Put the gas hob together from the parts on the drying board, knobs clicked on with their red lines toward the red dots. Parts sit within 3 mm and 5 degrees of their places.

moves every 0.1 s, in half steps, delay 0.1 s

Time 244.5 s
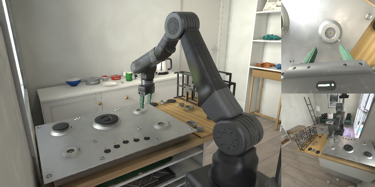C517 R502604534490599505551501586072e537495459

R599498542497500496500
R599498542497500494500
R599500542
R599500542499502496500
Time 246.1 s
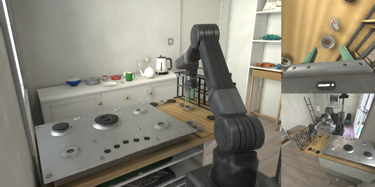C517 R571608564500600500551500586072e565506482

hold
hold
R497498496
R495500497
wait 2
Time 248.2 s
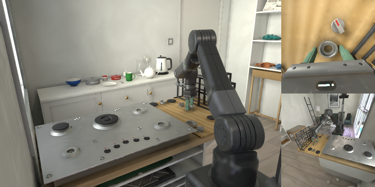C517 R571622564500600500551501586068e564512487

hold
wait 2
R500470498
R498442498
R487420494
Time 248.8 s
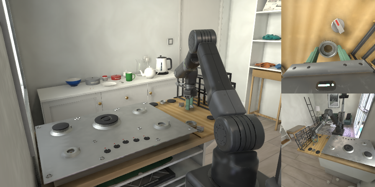C517 R571622564500600499551501586059e564511486

R470414488
R442432480
R417460474
R403482472
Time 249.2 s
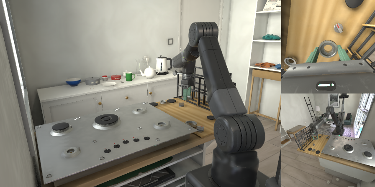C517 R564604562500600500551500586059e561504479

R400494471
R402500468500500500500
R402498468
R400496469
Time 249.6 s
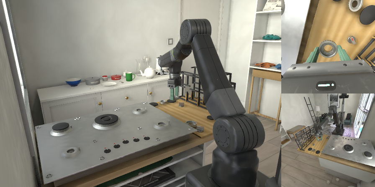C517 R543602556500600500551500586059e552501474

R400498469
R402500470
R402498470
R402498470
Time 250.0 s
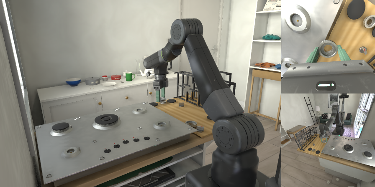C517 R521602549500600500551500586059e542501470

R402498470
R404502470
R415508472
R445522482
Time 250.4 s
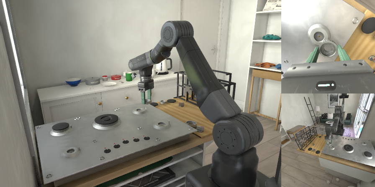C517 R501602544500600500551500586059e532503466

R474532492
R493522497
R500506498
hold
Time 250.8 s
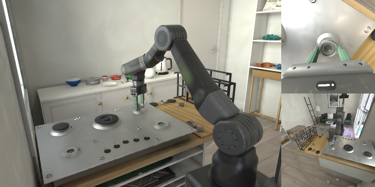C517 R490607541500600500551500586059e527506467

hold
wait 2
R504498499
R506498499
R504498499
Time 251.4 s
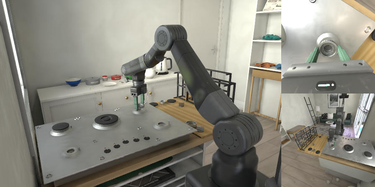C517 R491607541500600500551500586059e527506467

hold
hold
R502508500
R502516500
R502520498
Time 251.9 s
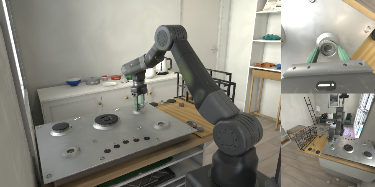C517 R491608541500600500551500586059e527506467

R502518498
R502510498
hold
hold
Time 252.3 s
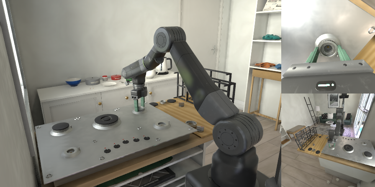C517 R491612541500600500551500586059e526508468

R502498500500500500511
hold
hold
hold
R502484498500500500506
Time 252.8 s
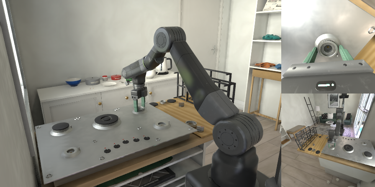C517 R491612541500600500551500586070e526508468

R502458500
R519452519502512502500
R548470547505530503500
R565488571507542505500
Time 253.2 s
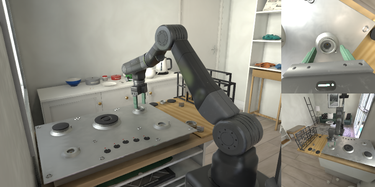C517 R492606542500600500554500584076e528506467

R571496578509548507500
R572498578509548507500
R574498576509548505500
R572498576509548505500
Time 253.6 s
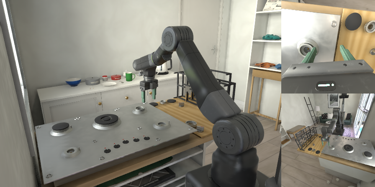C517 R507604559496600507579499561076e535508474

R572498578509546505500
R572498578509546503500
R572498578510548502500
R574498576512548500500
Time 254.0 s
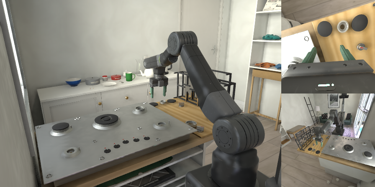C517 R523604577497599514596499528076e542514483

R574498576510548500500
R572498576510546500500
R572502574510544500500
R557512556508536499500
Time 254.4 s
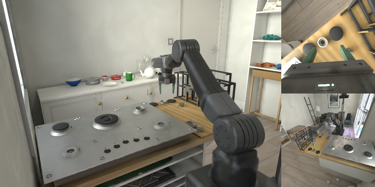C517 R539604594502598521600499492076e548524492

R533528531506522499500
R512528512504510499500
R504512501
hold
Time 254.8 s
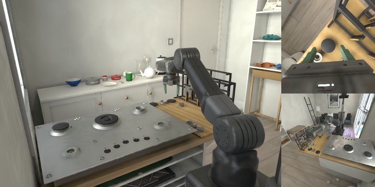C517 R548609603507597524596500473076e550533498

hold
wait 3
R497498496
hold
hold
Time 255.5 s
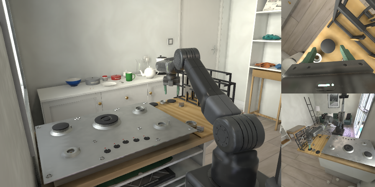C517 R548609603507597525596500473076e550532498

hold
R498516498
R498536498
R500546498
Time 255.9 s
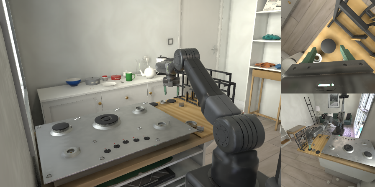C517 R547612603507597525596500473076e550533499

R500544498
R500540498
R500534498
R500516498
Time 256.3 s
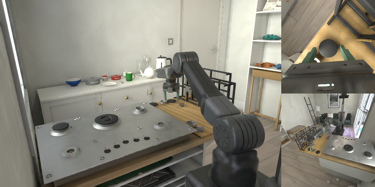C517 R547621603507597524596500473076e549537500

R500504498
hold
R500498498500500500475
hold
hold
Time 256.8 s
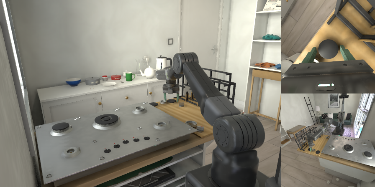C517 R547623603507597525596500473076e549538501

hold
hold
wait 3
R499472496
R499442496
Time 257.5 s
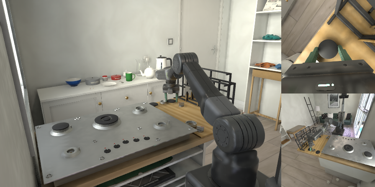C517 R547623603507597524596500473063e549538501

R492416489
R481408479
R461424457
R444450438
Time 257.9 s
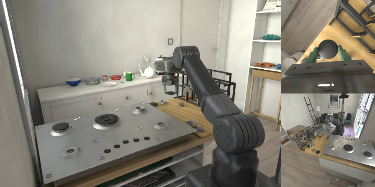C517 R544606600507597525596500473063e549530497

R434474425
R431490421
R429498422
R429498422
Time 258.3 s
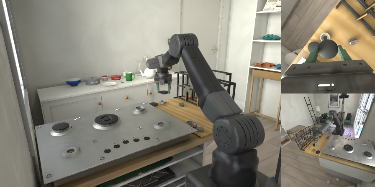C517 R530601584507597525596500473063e543516485

R429498422
R431498421
R431498421
R431496421
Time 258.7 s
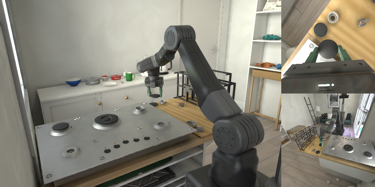C517 R516601569507597525596500473063e537507474

R429498422
R432498423
R434498425
R439500430
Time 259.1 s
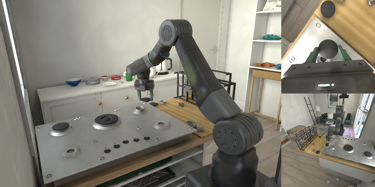C517 R499601550507597525596500473063e531501464

R456514450
R477526471
R492518489
hold
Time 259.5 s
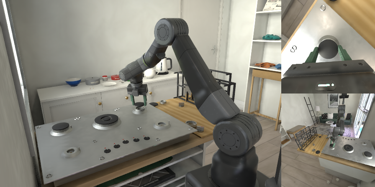C517 R491605541507597525596500473063e526500458

hold
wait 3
R504498499
hold
R504498499
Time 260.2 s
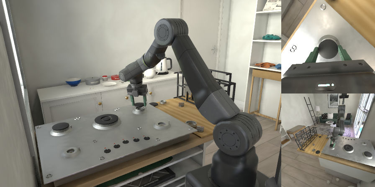C517 R491605541507597524596500473063e526501458

hold
hold
R502508498502500500500
R502516500
R502518500
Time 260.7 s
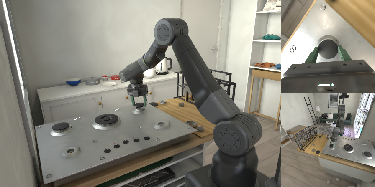C517 R491606541507597525596500473063e526501459

R502514500
R502508498
hold
hold
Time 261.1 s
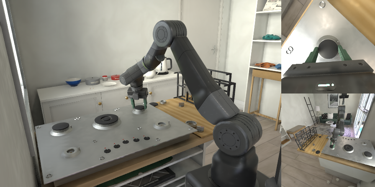C517 R491610541507596525596500473063e525502460

R502498500500500500511
hold
hold
R502498498
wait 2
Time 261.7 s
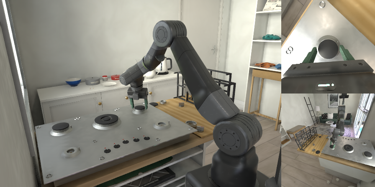C517 R491610541507596525596500473074e525502460

R502494498
R508474497
R519454491498500502500
R550464472494500503500
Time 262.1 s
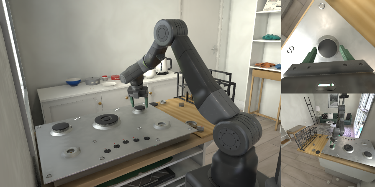C517 R492606541507597525596500473074e526501459

R584488455490500501500
R599498449490500501500
R599498447490500503500
R599500445488500504500
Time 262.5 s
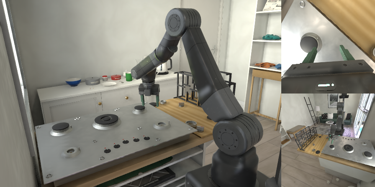C517 R510603531505598519596500473074e536493453

R599500447488500502500
R599498447490500501500
R599498447490500503500
R599498447488500502500
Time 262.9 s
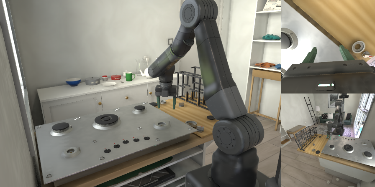C517 R531603520503599511596501473074e548485447

R597500447488500502500
R595500447490500501500
R590502452490500501500
R563516464492500501500
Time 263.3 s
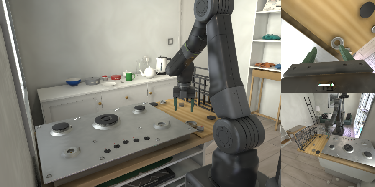C517 R550604510501600504596501474074e559481441

R535528480
R513522492
hold
hold
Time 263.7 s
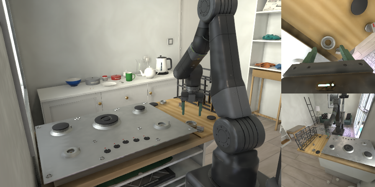C517 R560608505500600501596500474074e562481442

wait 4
R500500498
hold
hold
hold
R500518498
R500536498
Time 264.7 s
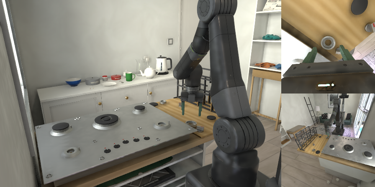C517 R560608505500600501596500474074e562481442

R500544500498500500500
R500544500
R500542500
R502534498
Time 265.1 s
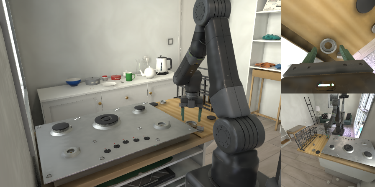C517 R560617505500600500596500474074e560484450

R502518498
hold
hold
R500498498500500500474
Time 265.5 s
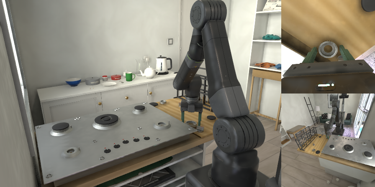C517 R560622505500600500596500474074e559486454

hold
R500500498
hold
hold
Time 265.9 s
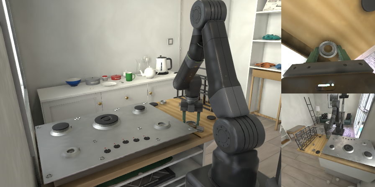C517 R560622505500600500596500474059e558486454

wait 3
R500470498
R497438496
R482416491
R463412485
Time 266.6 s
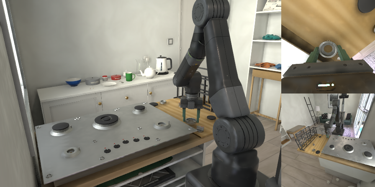C517 R559616505500600500596500474059e560484448

R434436478
R410468467
R395490463
R395498463
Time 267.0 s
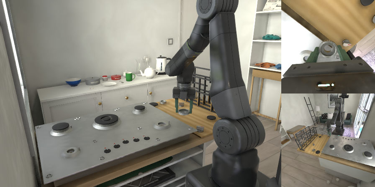C517 R546602500501600500596499474059e559479435

R397502463
R404508466
R434524478
R468536489
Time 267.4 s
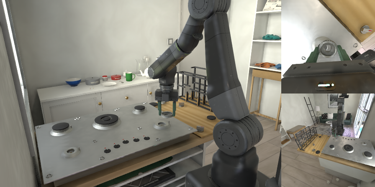C517 R524602492501600500596499474059e551479432

R489526496
R498508498
hold
hold
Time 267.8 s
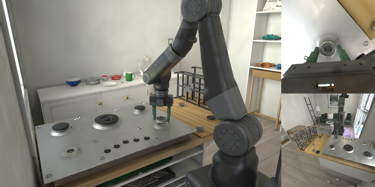C517 R519608491500600500596500474059e547481435

hold
R502508500
R502518500
R502520500
R502516500
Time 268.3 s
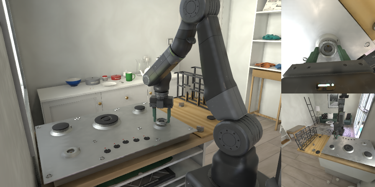C517 R519610491500600499596500474059e546482436

R502508498502500500500
hold
hold
hold
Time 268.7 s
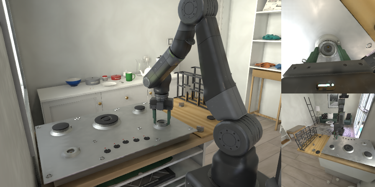C517 R519612491500600500596500474059e545482437

R502500500500500500511
hold
hold
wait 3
R500484500
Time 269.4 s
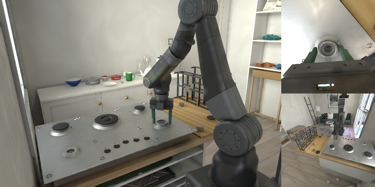C517 R519612491500600500596500474070e545483437

R500458502
R500452526502500500506
R498470569506500499500
R497490600508500499500
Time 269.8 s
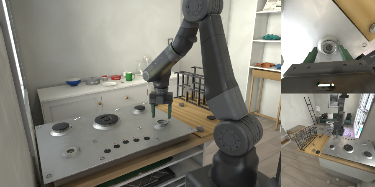C517 R519604495500600502596500474070e548481435

R496498608508500499500
R496500608508500497500
R496500608508500497500
R496498608510500499500
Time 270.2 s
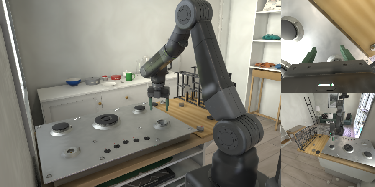C517 R518604519502600507596500474076e544487447

R498498606510500499500
R498498606510500499500
R496498608510500499500
R496498608510500499500
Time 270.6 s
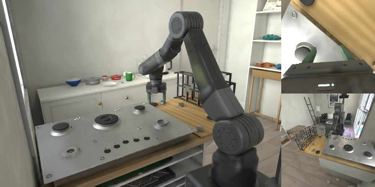C517 R517604540503599512596500474076e540495460

R496498606510500497500
R496498606510500497500
R496498606510500499500
R498500606510500499500
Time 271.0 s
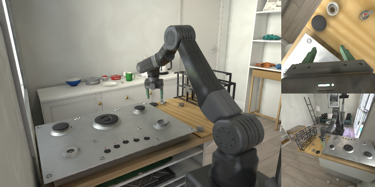C517 R515604567506598519596500474076e537507474

R497502602510500499500
R496512581
R499528547504500499500
R499528518504500499500
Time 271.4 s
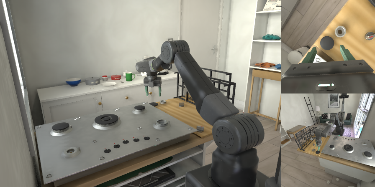C517 R514606587507597524596500473076e534522486

R499512504
hold
hold
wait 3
R501496496
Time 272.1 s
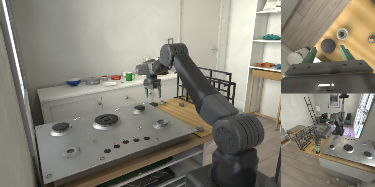C517 R514609589507597525596500473076e534526489

hold
R502498498
hold
R500502500
R500518500
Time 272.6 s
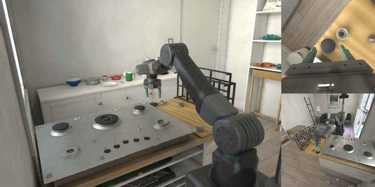C517 R514609589507597525596500473076e534526488

R498536500
R498544500
R500544498
R502540498
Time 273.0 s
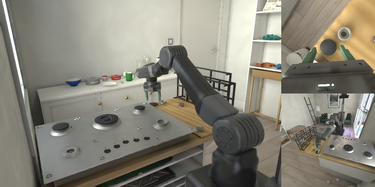C517 R514616589507597525596500473076e533529490

R502534498
R500516500
R500504498
hold
